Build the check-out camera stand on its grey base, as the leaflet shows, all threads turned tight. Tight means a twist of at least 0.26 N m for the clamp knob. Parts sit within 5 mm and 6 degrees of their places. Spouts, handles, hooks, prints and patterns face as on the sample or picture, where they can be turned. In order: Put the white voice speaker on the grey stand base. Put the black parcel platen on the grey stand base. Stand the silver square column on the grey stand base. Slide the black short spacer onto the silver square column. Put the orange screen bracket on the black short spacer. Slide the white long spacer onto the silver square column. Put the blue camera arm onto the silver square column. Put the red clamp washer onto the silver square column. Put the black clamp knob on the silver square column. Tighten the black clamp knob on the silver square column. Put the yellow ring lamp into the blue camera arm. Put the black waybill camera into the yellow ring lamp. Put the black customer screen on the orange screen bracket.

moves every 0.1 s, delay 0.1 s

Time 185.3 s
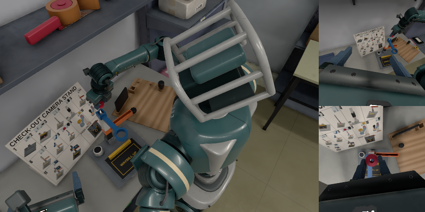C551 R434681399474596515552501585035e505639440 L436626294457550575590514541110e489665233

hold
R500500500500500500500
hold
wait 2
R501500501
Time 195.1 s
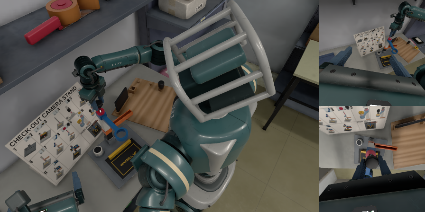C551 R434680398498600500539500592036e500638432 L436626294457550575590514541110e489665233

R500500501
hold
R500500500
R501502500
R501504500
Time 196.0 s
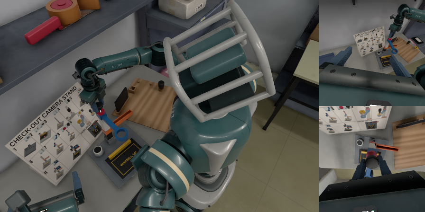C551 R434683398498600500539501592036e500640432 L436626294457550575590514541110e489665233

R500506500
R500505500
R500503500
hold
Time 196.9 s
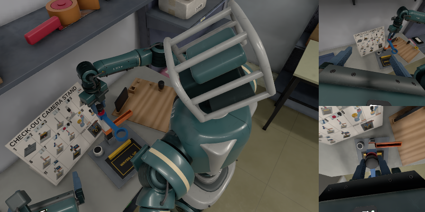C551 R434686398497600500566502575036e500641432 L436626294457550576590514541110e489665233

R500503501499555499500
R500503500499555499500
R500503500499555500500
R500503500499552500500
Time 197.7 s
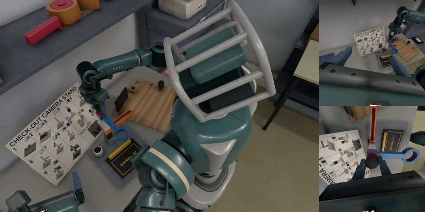C551 R434686398497600500586502449036e500642432 L436626294457550576590514541110e489665233

hold
R500503501500500500511
hold
hold
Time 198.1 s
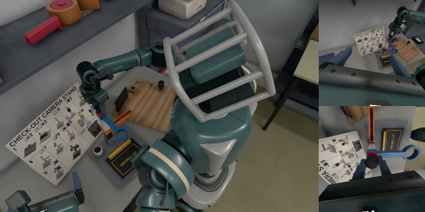C551 R434686398497600500584502446037e500642432 L436626294457550576590514541110e489665233

hold
R500499499500496500500
R500499499500478500500
R500500500501459500500
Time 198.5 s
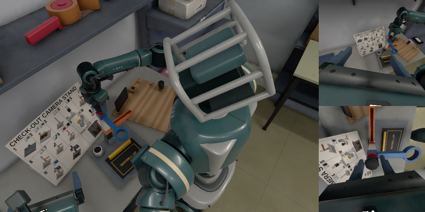C551 R434686398497600500587502451047e500642432 L436626294457550575590514541110e489665233

R500500500501450500500
R500500500501448500500
R500500500501448500500
R500500500501447500500
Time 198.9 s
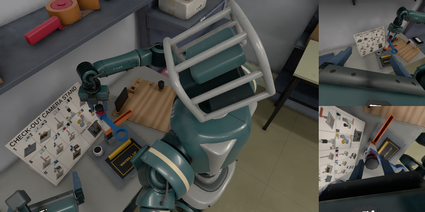C551 R434686398498600500599502513047e500641432 L436626294457550575590514541110e489665233

R500500500501447500500
R500500500501448500500
R500500500501448500500
R500500500501447500500
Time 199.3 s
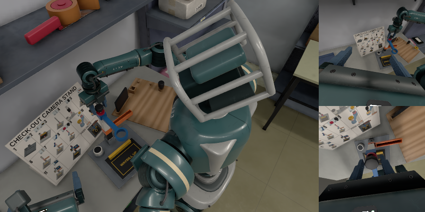C551 R434686398498600500561501579047e500641432 L436626294457550575590514541110e489665233

R500500500501447500500
R500500500501448500500
R500500500501448500500
R500500500500448500500
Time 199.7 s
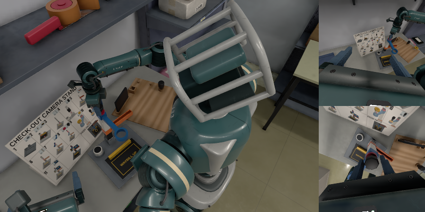C551 R434686398497600501486499599047e500641432 L436626294457550575590514541110e489665233

R500500500500447500500
R500500500501448500500
R500500500501447500500
R500500500501448500500
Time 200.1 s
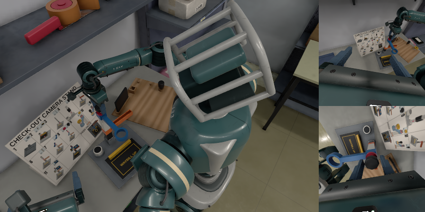C551 R434686398497600500420498561047e500641433 L436626294457550575590514541110e489665233

R500500500501448500500
R500500500501448500500
R500500500501448500500
R500500500501447500500
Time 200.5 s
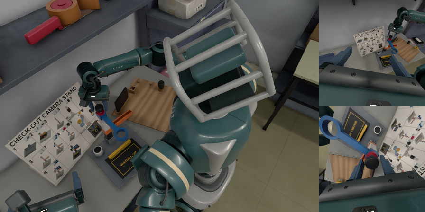C551 R434686398497600500401497487047e500640433 L436626294457550575590514541110e489665233

R500500500501448500500
R500500500501452500500
R500500500501469500500
hold
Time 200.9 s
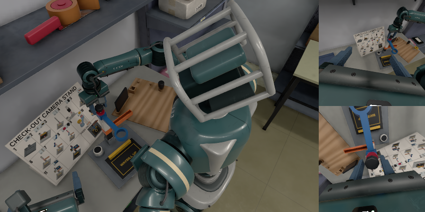C551 R434686398497600500438498422047e500640433 L436626294457550575590514541110e489665233

hold
R500500500500500500477
hold
hold
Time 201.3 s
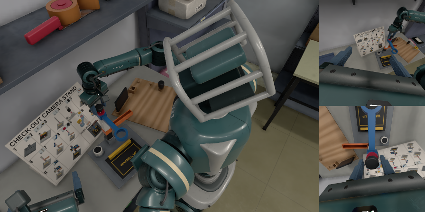C551 R434686398497600500446498416047e500640433 L436626294457550575590514541110e489665233

hold
hold
hold
R500500500500504500500
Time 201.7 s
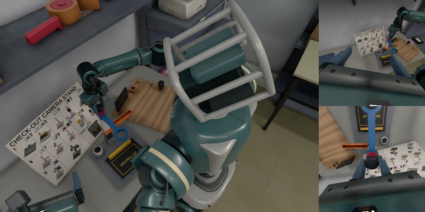C551 R434686398497600500446498416036e500640433 L436626294457550575590514541110e489665233

R500500500499523500500e498504499
R500500500499543500500
R500500500499553500500
R500500500499555500500
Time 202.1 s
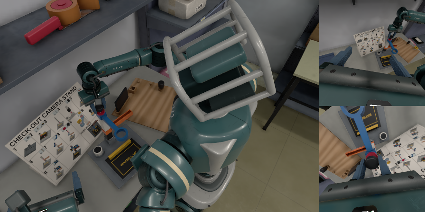C551 R434686398497600500416498446036e500641433 L436626294457550575590514541110e489665233

R500500500499555500500
R500500500499555500500
R500500500499555500500
R500500500499555500500
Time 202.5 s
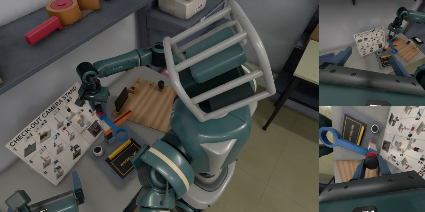C551 R434686398498600500403498526036e500641432 L436626294457550575590514541110e489665233

R500500500499555500500
R500500500499555500500
R500500500499555500500
R500500500499555500500
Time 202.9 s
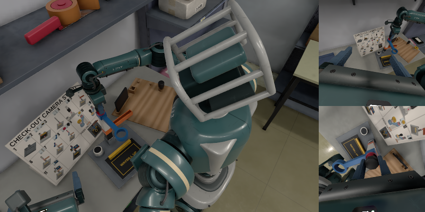C551 R434686398498600500453499588036e500641432 L436626294457550575590514541110e489665233

R500500500499555500500
R500500500499555500500
R500500500499555500500
R500500500499555500500
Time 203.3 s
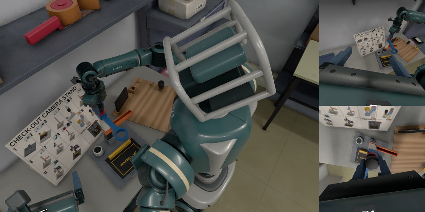C551 R434686398498600500533501594036e500641432 L436626294457550575590514541110e489665233

R500500500500555500500e501504500
R500500500500555500500
R500500500499555500500
R500500501499555500500
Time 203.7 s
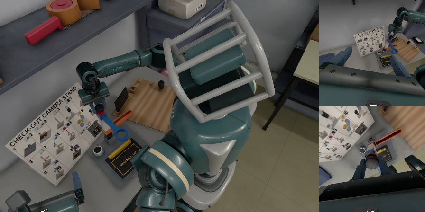C551 R434687398498600500592502540036e500642432 L436626294457550575590514541110e489665233

R500500500500555500500
R500500500500553500500
R500500500500542500500
R500500501500529500500
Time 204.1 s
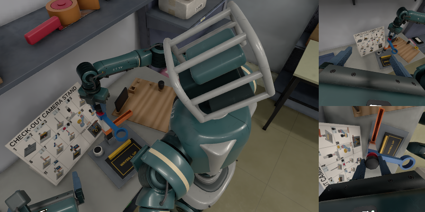C551 R434687398498600500593502463036e500642432 L436626294457550576590514541110e489665233

R500500501500515500500
hold
R501500500
hold
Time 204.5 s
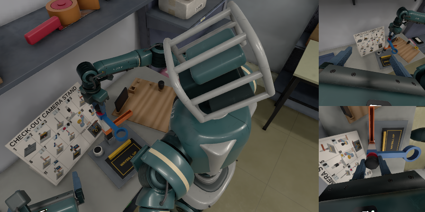C551 R434687398497600499584502446036e500642432 L436626294457550576590514541110e489665233

R500500500
hold
R500500500500500500511
hold
hold
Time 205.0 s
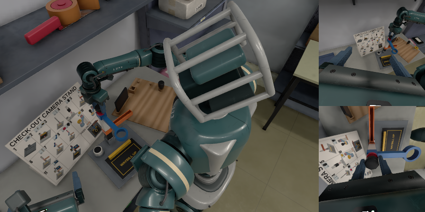C551 R434687398497600499584502446043e500642432 L436626294457550576590514541110e489665233

hold
R500500500500497500500
R500500500501478500500
R500500500501459500500
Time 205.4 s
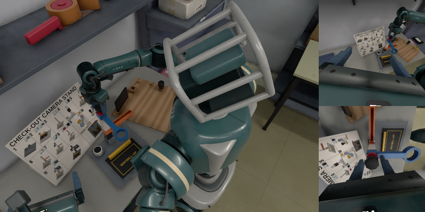C551 R434687398497600500591502458047e500642432 L436626294457550575590514541110e489665233

R500500500501450500500
R500500500501448500500
R500500500501447500500
R500500500501448500500
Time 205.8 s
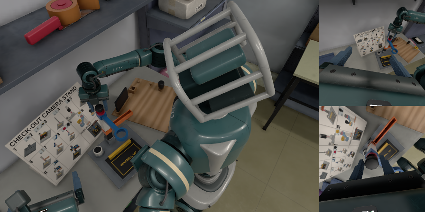C551 R434687398498600500597502523047e500642432 L436626294457550575590514541110e489665233

R500500500501448500500
R500500500501448500500
R500500500501447500500
R500500500501447500500
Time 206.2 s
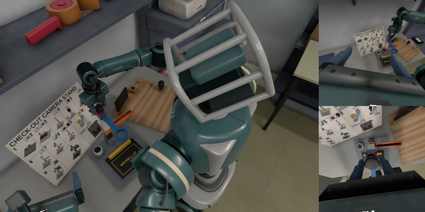C551 R434687398498600500553501585047e500641432 L436626294457550575590514541110e489665233

R500500500501448500500
R500500500501448500500
R500500500500448500500
R500500500500447500500
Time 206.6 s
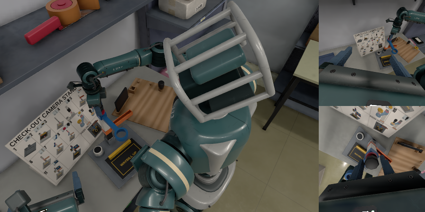C551 R434687398497600501477499597047e500641432 L436626294457550576590514541110e489665233

R500500500501447500500
R500500500501448500500
R500500500501447500500
R500500500501447500500
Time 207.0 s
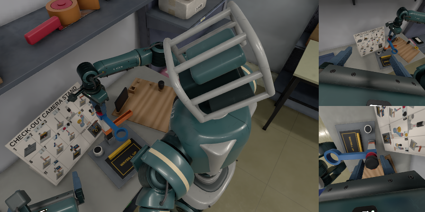C551 R434687398497600500410497544047e500641433 L436626294457550576590514541110e489665233

R500500500501448500500
R500500500501448500500
R500500500501448500500
R500500500501448500500
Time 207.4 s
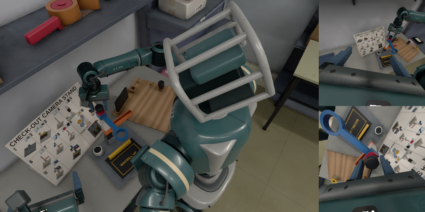C551 R434687398497600500405497468047e500641433 L436626294457550576590514541110e489665233

R500500500501447500500
R500500500501451499500
R500500500501470499500
R500500500500489500500
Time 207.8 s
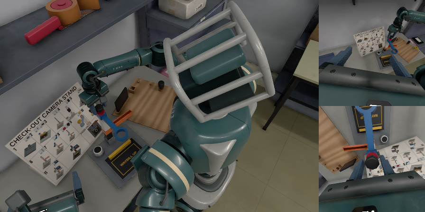C551 R434687398498600500442499418047e500641433 L436626294457550575590514541110e489665233

hold
R500500500500500500478
hold
hold
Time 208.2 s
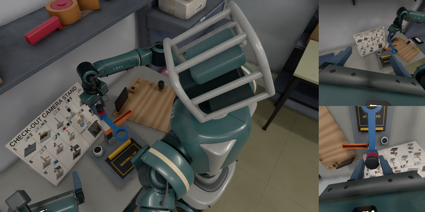C551 R434687398497600500446498416039e500641433 L436626294457550575590514541110e489665233

hold
R500500500500504500500
R500500500500523500500
R500500500499543500500
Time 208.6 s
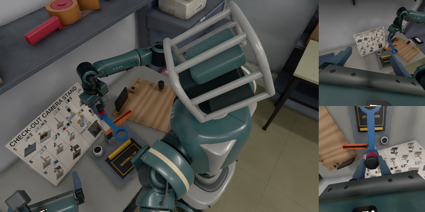C551 R434687398498600500435498424036e500641432 L436626294457550575590514541110e489665233

R500500500499553500500
R500500501499555500500e499504500
R500500500499556500500
R500500500499555500500
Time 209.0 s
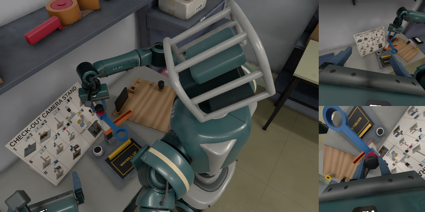C551 R434687398498600500400498495036e500642432 L436626294457550576590514541110e489665233

R500500500499555500500
R500500500500555500500
R500500500500555500500
R500500500499555500500
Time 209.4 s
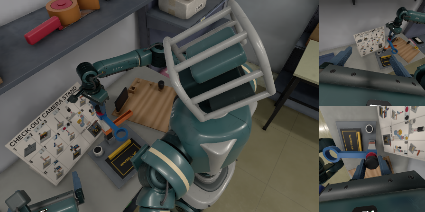C551 R434687398498600500422498562036e500642432 L436626294457550575590514541110e489665233

R500500501499555500500
R500500501499555500500
R500500500500555500500
R501500500500555500500
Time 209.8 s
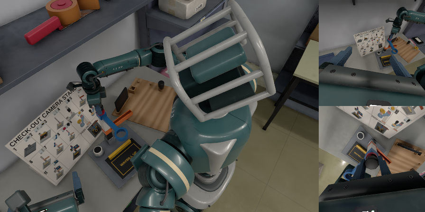C551 R434687398498600500492500600036e500642432 L436626294457550575590514541110e489665233

R501500500499555500500
R500500500499555500500
R500500500499555500500
R500500500499555500500
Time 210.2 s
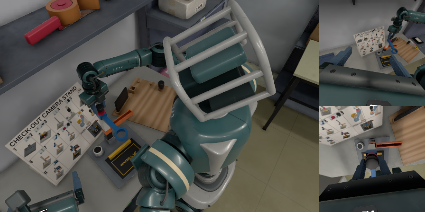C551 R434687398497600500575502566036e500642433 L436626294457550575590514541110e489665233

R500500500499555500500
R500500500499556500500
R500500500499555500500
R500500500499553500500e500504500
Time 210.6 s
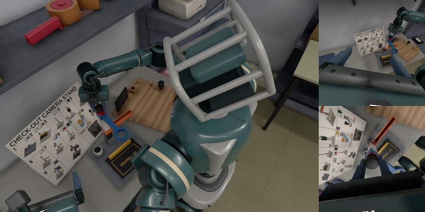C551 R434687398497600500599503490036e500642433 L436626294457550575590514541110e489665233

R500500500499542500500
R500500500499528500500
R500500500500515500500
hold
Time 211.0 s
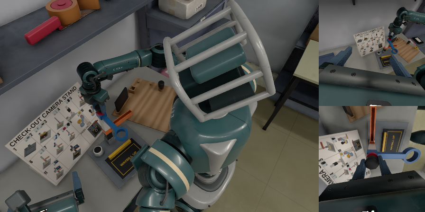C551 R434687398497600500584502447036e500643432 L436626294457550575590514541110e489665233

R500500500500501500500
hold
R500500500500500500511
hold
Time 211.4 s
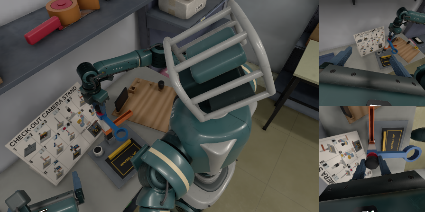C551 R434687398497600500584502446037e500643432 L436626294457550575590514541110e489665233

hold
hold
R500500500500496500500
R500500500500478500500
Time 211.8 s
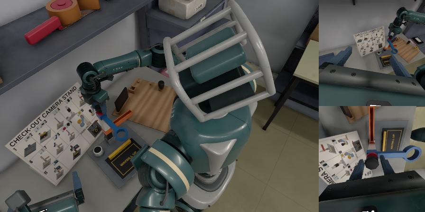C551 R434687398497600500584502446047e500643432 L436626294457550575590514541110e489665233

R500500500501459500500
R500500500501450500500
R500500500501448500500
R500500500501447500500
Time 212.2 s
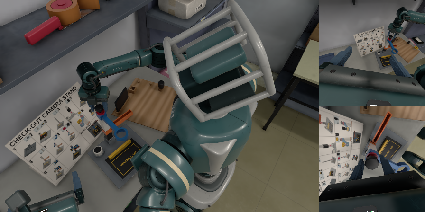C551 R434687398498600500600502503047e500642432 L436626294457550575590514541110e489665233

R500500500501447500500
R500500500501448500500
R500500500501448500500
R500500500501448500500
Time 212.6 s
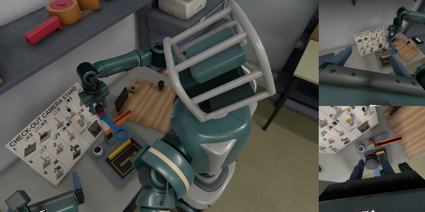C551 R434687398498600500568502574047e500642432 L436626294457550575590514541110e489665233

R500500500501448500500
R500500500501447500500
R500500500501448500500
R500500500501448500500
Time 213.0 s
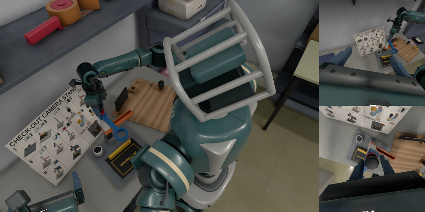C551 R434687398497600500496500600047e500641432 L436626294457550575590514541110e489665233

R500500500501448500500
R500500500501448500500
R500500500501447500500
R500500501501447500500
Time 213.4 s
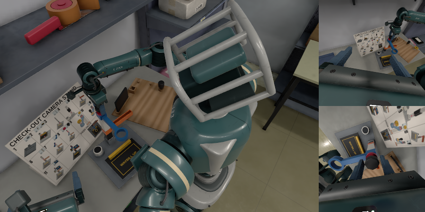C551 R434687398497600500420497560047e500641433 L436626294457550575590514541110e489665233

R500500501501448499500
R500500500501448499500
R500500499500451500500
R500500499500470500500
